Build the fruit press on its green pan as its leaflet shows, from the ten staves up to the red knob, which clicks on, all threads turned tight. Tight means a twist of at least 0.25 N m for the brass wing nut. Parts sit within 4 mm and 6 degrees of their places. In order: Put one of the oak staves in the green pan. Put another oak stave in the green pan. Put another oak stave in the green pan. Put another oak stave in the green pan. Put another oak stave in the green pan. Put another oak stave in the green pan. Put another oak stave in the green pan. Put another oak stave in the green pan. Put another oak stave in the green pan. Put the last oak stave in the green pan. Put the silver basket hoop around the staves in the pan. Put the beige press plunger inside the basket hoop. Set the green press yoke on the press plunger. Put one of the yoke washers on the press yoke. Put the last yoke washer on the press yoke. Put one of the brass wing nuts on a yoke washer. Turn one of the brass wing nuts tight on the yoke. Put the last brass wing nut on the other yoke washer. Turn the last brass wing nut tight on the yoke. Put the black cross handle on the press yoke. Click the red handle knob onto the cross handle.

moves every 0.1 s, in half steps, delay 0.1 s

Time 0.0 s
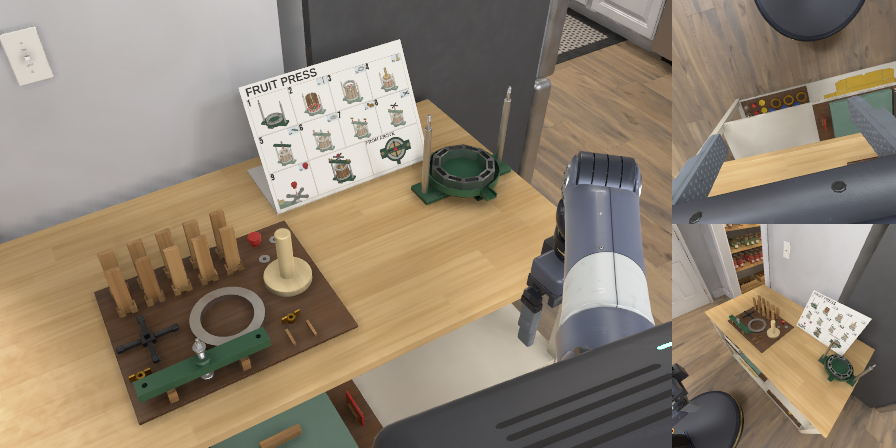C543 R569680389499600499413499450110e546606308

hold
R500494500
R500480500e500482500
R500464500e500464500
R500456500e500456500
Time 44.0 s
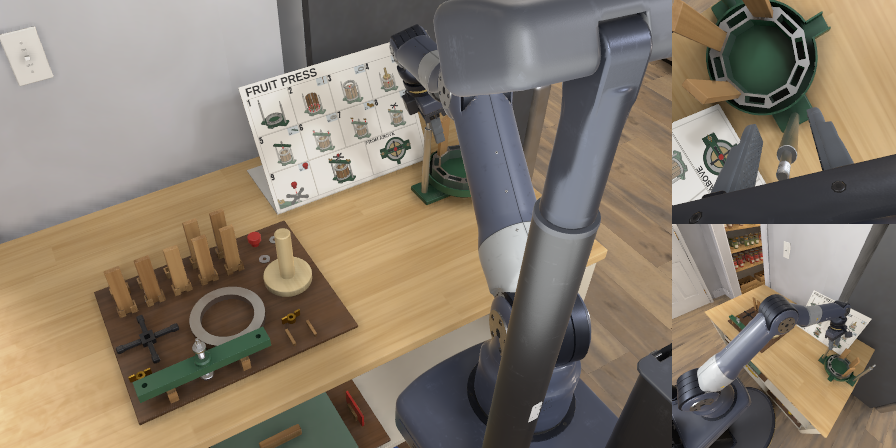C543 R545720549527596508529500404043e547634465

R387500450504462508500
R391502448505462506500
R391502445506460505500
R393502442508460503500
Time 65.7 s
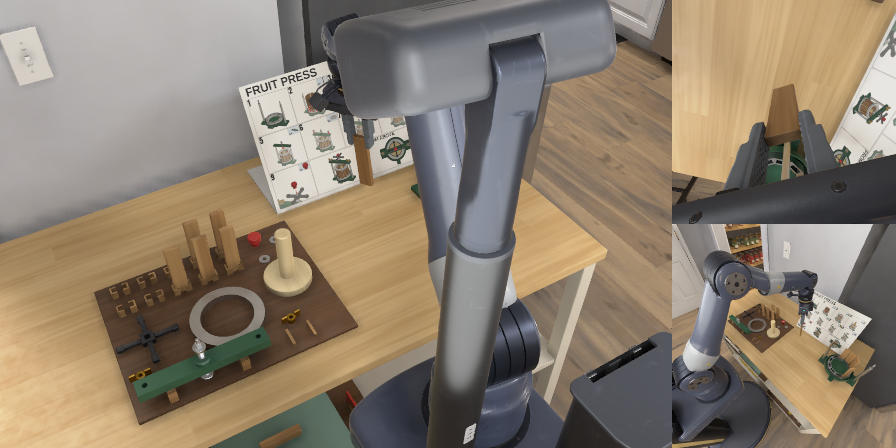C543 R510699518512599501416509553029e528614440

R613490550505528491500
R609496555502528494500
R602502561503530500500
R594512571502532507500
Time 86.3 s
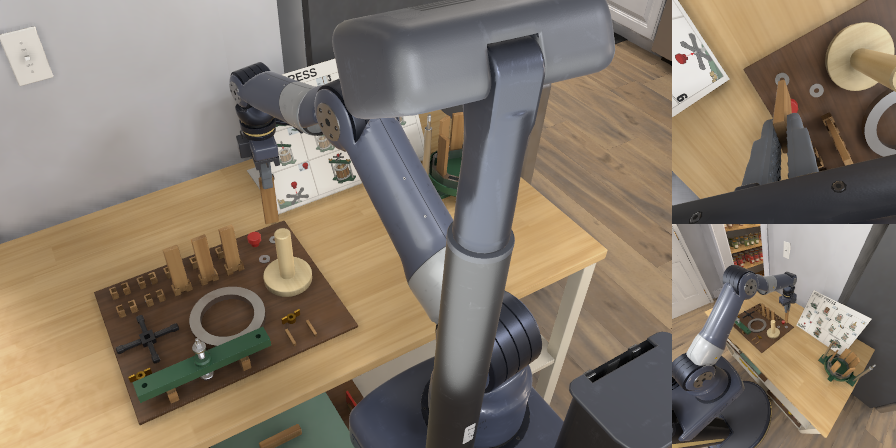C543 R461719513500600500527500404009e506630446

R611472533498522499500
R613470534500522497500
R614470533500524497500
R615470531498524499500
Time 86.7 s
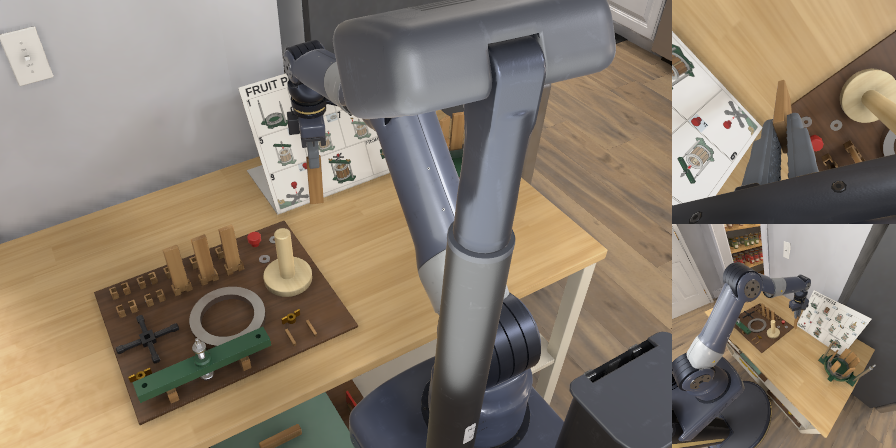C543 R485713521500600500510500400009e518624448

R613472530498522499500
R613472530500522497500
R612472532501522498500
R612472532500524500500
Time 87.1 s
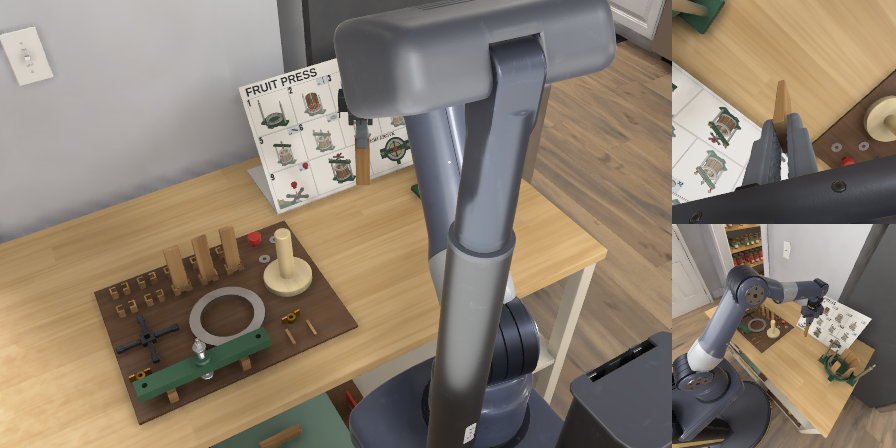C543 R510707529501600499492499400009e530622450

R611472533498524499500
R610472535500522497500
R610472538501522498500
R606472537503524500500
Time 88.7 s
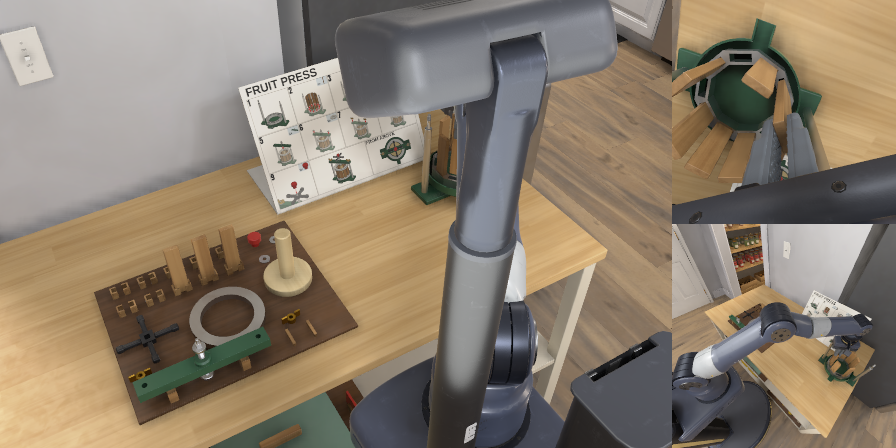C543 R561720547500600500455500411009e553639465

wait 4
R500498497
hold
hold
R500508500
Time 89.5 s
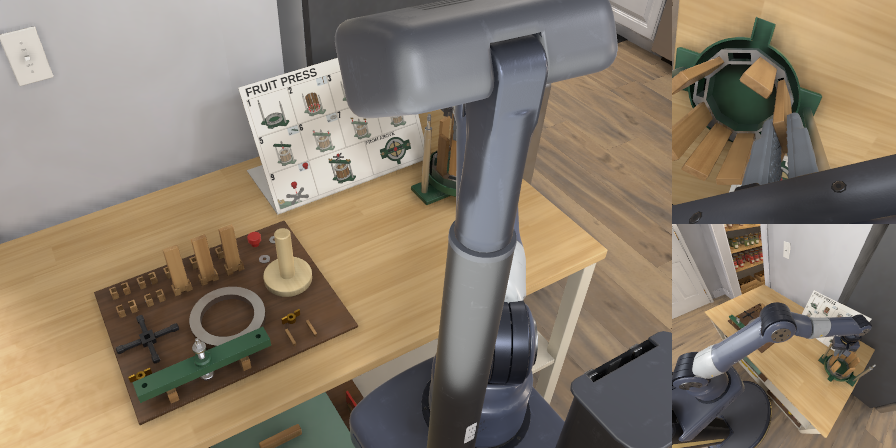C543 R561720547500600500455500411009e553639465

R502516501
R502518501
R500514500
R500516497
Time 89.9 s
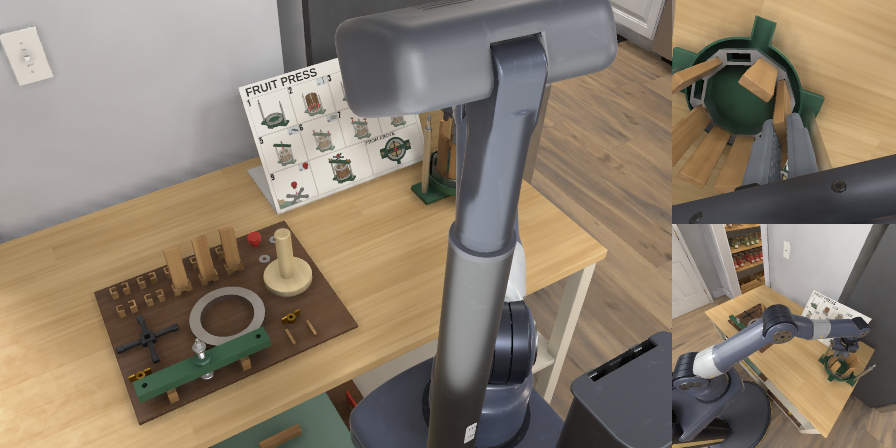C543 R561723548500600500455500411009e553641466

R500520497
R501524498
R501522498
R501512498
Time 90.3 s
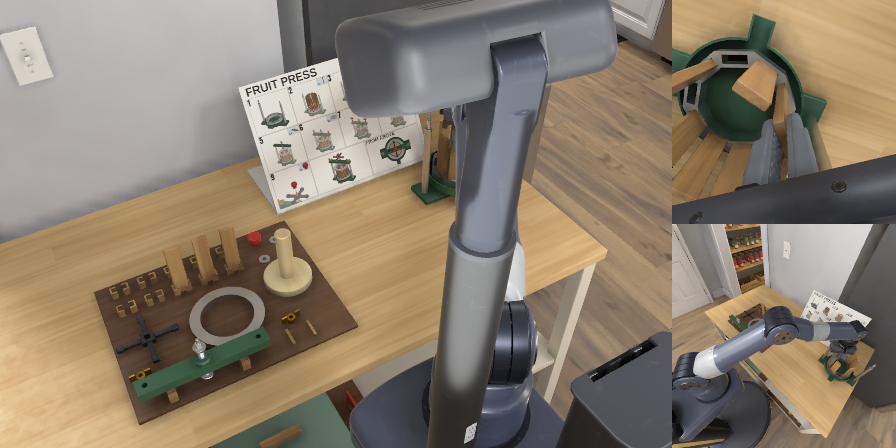C543 R561729547500600500455500411009e553642467

hold
hold
R500500497500500500515
hold
hold
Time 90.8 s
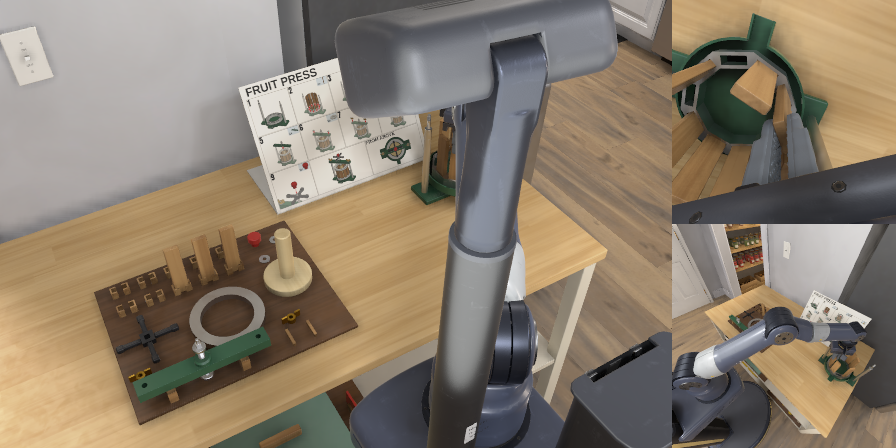C543 R561730547500600500455500411011e553643467

hold
R500484500
R500460497
R490452490500498500500
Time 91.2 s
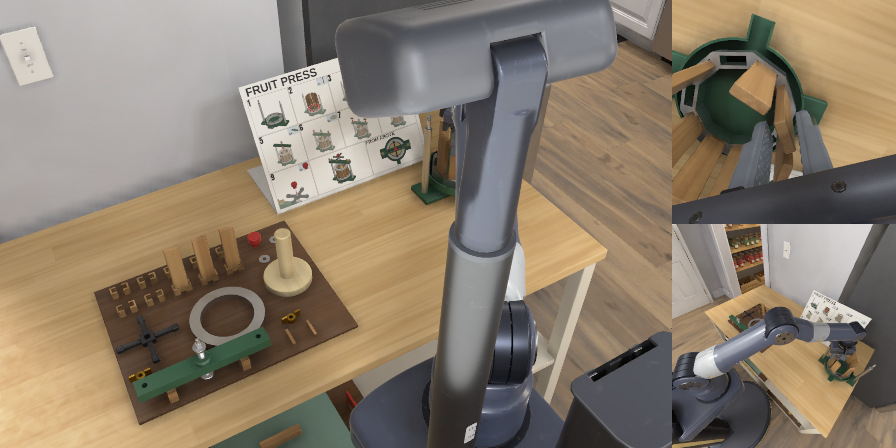C543 R561729548500600500455500411024e553643467

R476464479500496500500
R450476463498492499500
R422482444500486497500
R400488433501482498500
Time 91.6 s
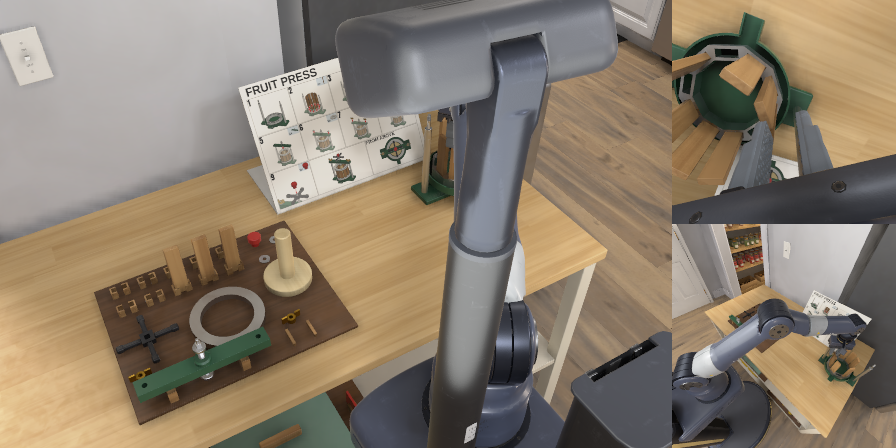C543 R555721543500600499458499409024e550635462

R393492432500482500500
R392496436500482500500
R390498442500480500500
R386500444499478502500
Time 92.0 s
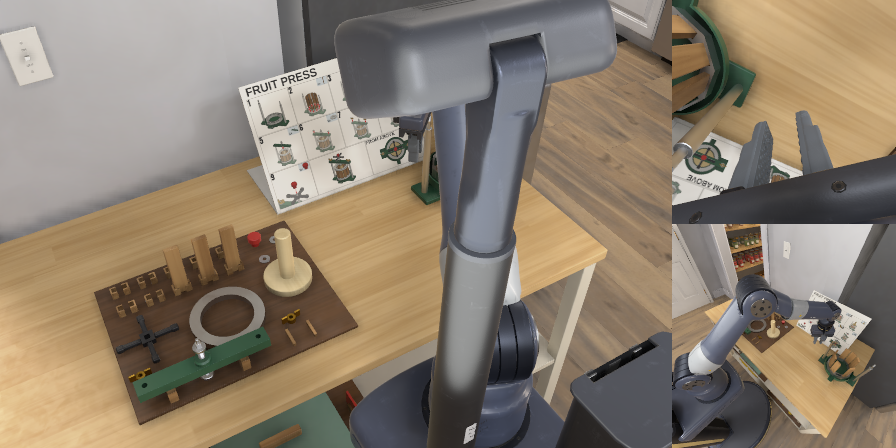C543 R532719529501600500471501404024e539623452

R384502447499478502500
R384504450499478502500
R383504452499478502500
R383504452499478502500
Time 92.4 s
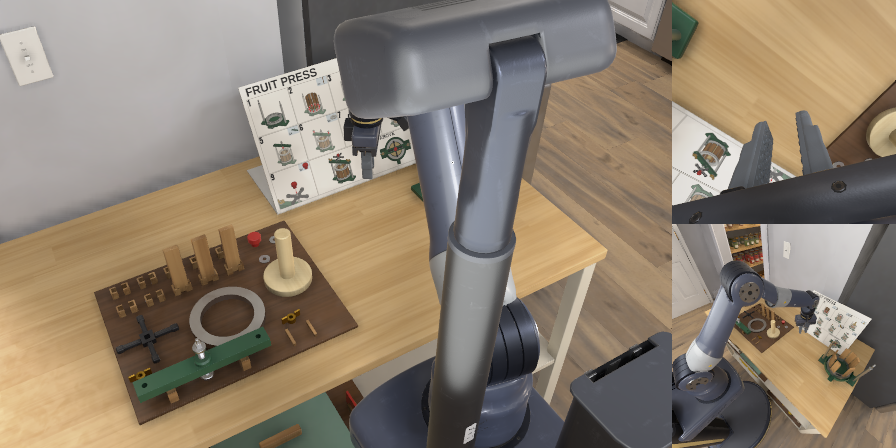C543 R507720518501600500488500401024e528619446

R384504453500478503500
R383504452500478503500
R384504450499480502500
R384504447499480502500
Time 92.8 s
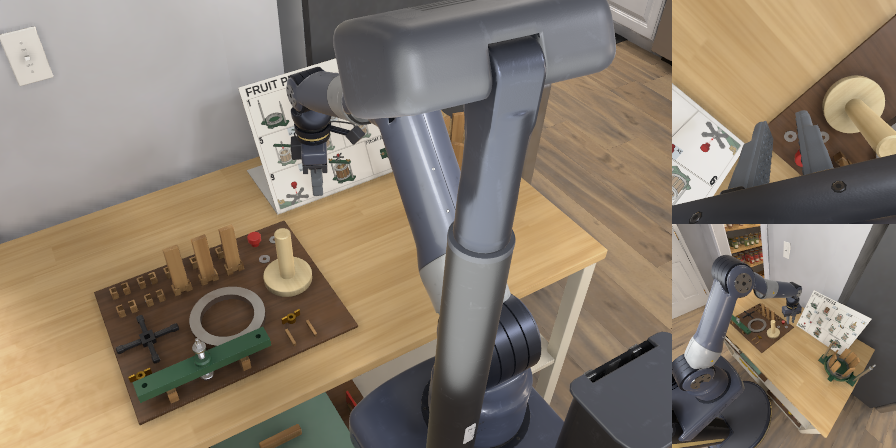C543 R481721507500600500505500400024e516620442

R384502447500478500500
R385502449500478500500
R387502450500478503500
R385504449500478503500
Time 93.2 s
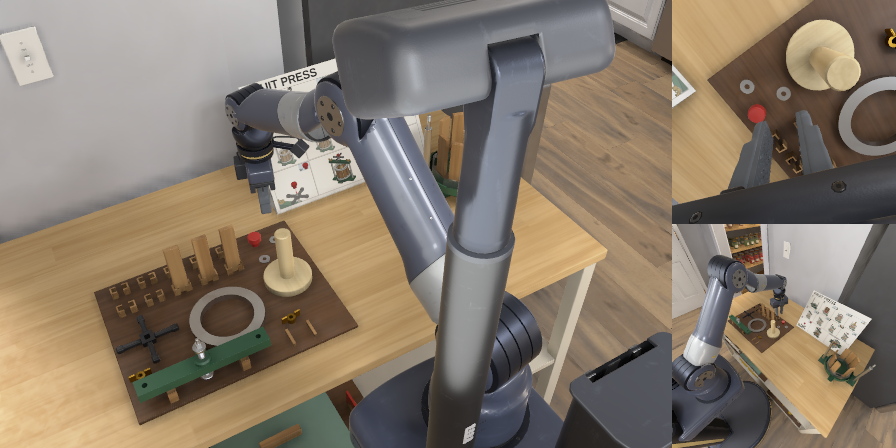C543 R455722496501600500521500402024e503624438

R386502451499478502500
R388502451500480500500
R388502451502480501500
R404502458500482503500
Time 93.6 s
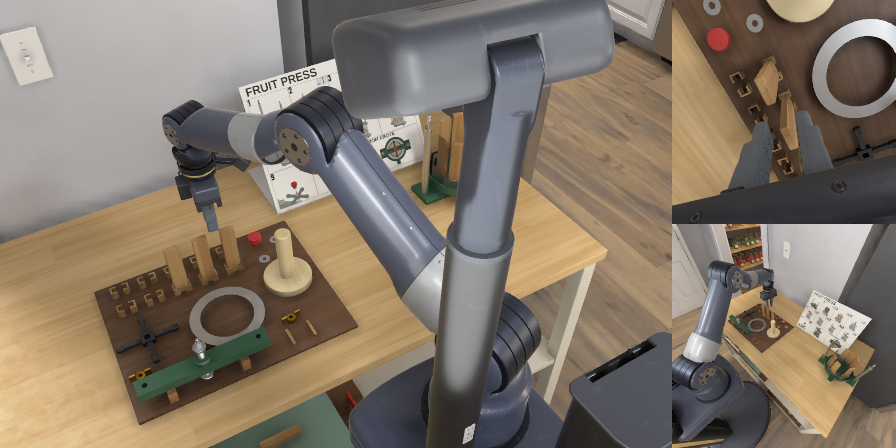C543 R429723485501600500537500407024e489632434

R426502468499486502500
R459500481499490502500
R486498492
hold
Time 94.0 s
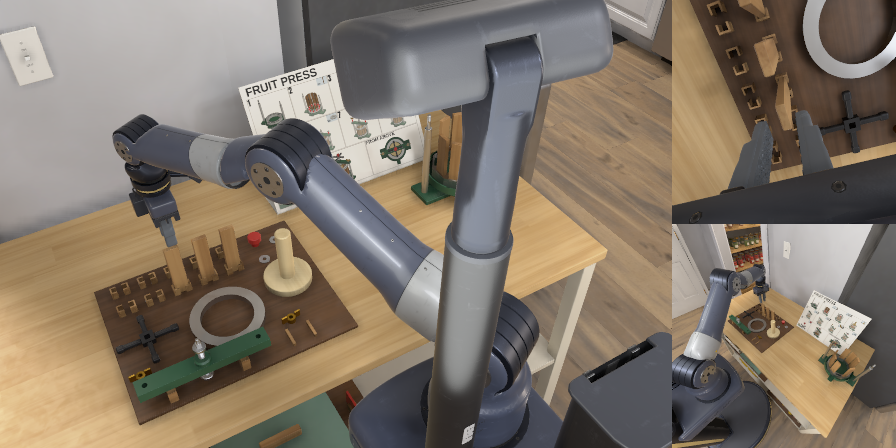C543 R412724478500600500547500412024e480642431

R503498500
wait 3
R504498501
hold
R504498501
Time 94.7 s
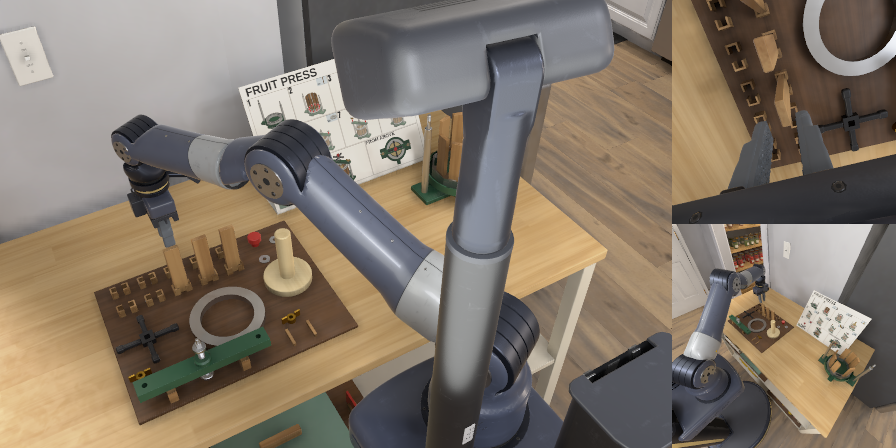C543 R412724478500600500547500412024e480642431

hold
hold
R501520498
R501542498500502500500
R503550500
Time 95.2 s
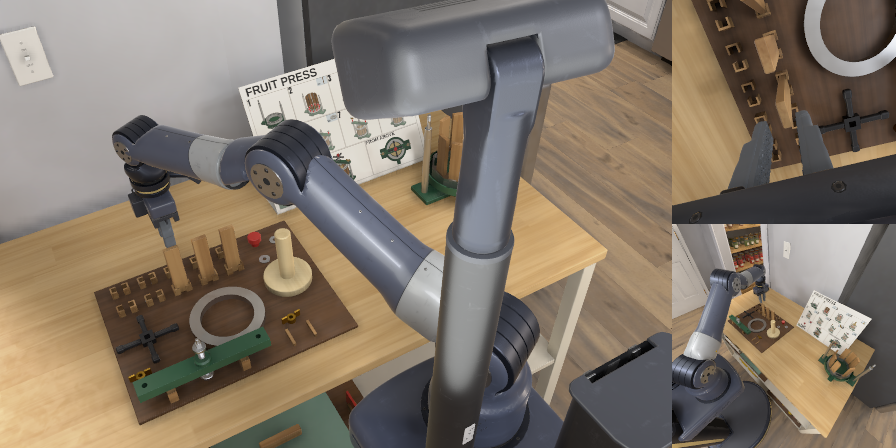C543 R412726478500600500547500412024e479642432

R503544500
R503526500
hold
hold
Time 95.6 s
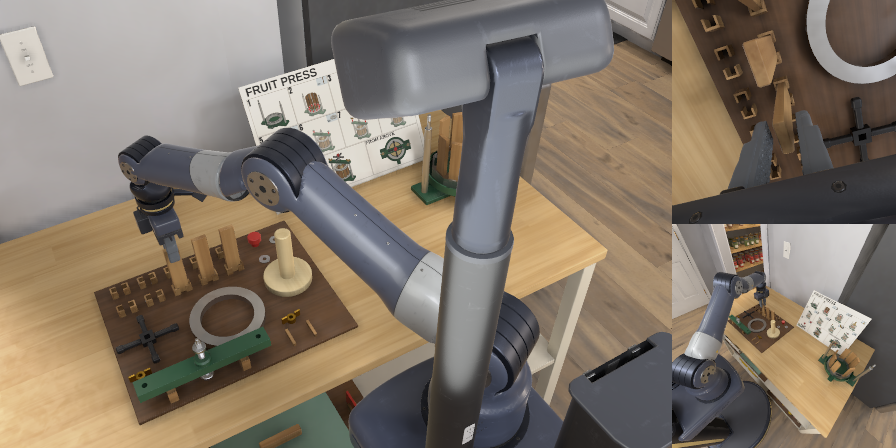C543 R412735478500600500546500411024e478646433

R503498500500500500476
R503498500
hold
hold
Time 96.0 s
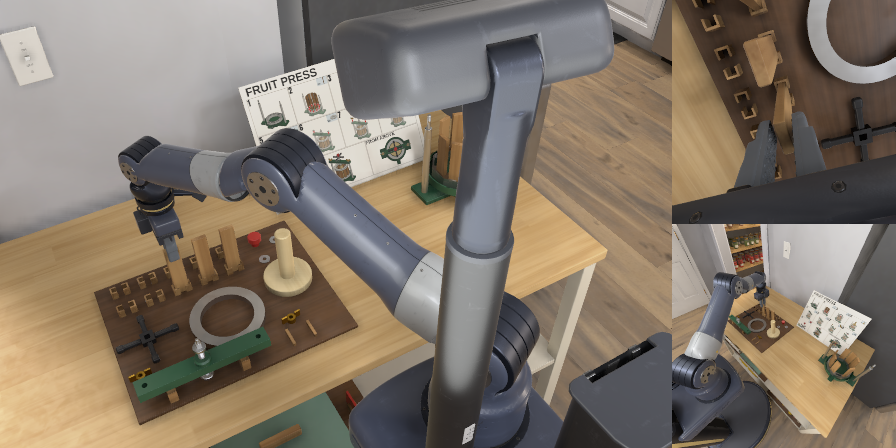C543 R412735478500600500546500411012e478646433

hold
hold
R503494500
R503474500
R504454501502502501500
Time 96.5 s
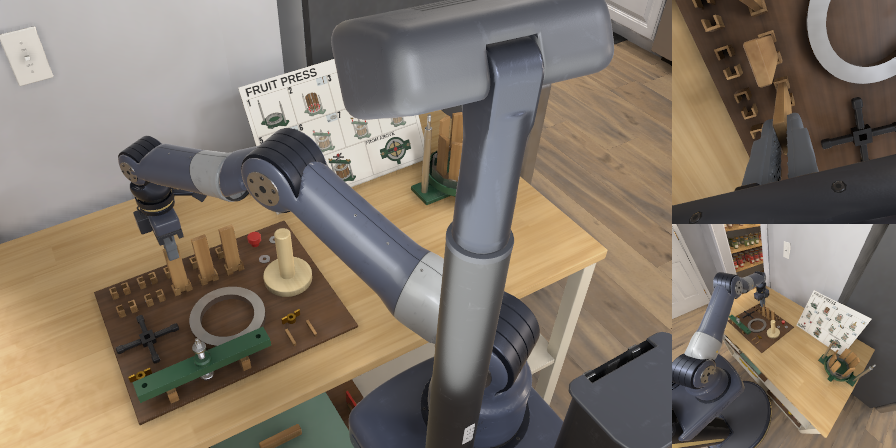C543 R412735478500600500546500411009e478646433

R511452516502510504500
R517460536503522510500
R535464563503540512500
R556462581505556514500
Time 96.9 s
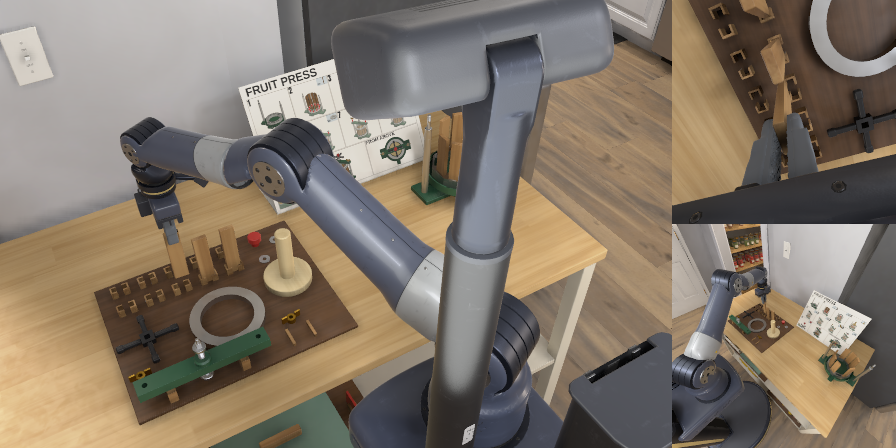C543 R413726482497600501538502408009e481641433

R576464585503562510500
R591466576500562503500
R602468564497560498500
R606470552494556495500
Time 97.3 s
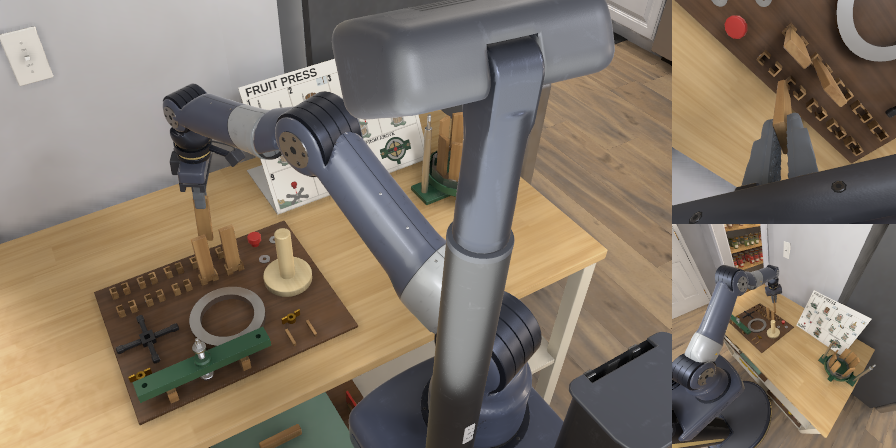C543 R429719500492600506494505400009e492635439

R611472546491554495500
R612472544491554495500
R608470546492554497500
R607472548495556496500
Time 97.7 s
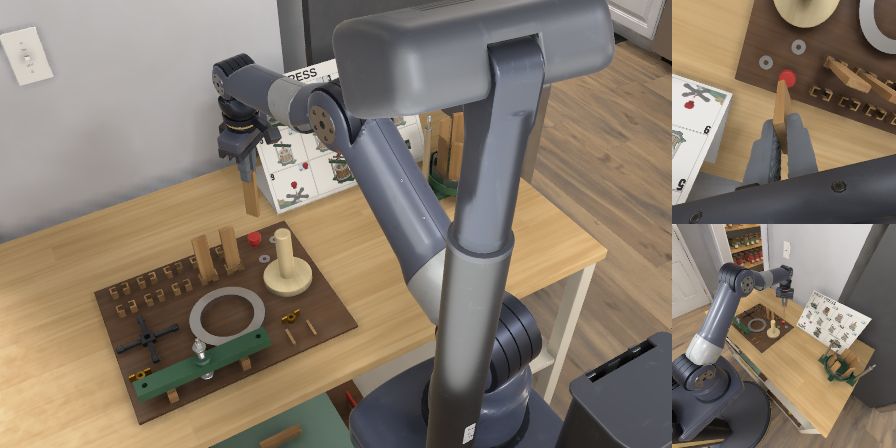C543 R452712511497600502453500412009e503629444

R608470554498556499500
R605470554501556498500
R607470555501558498500
R607470555500558500500
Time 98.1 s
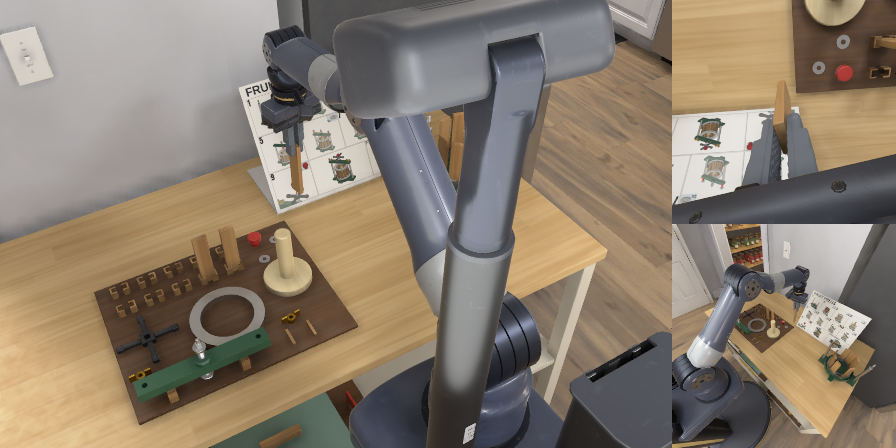C543 R475706523499600501420500440009e514627449

R607470555500558500500
R605472554498556499500
R603472553498556499500
R599472549500554500500
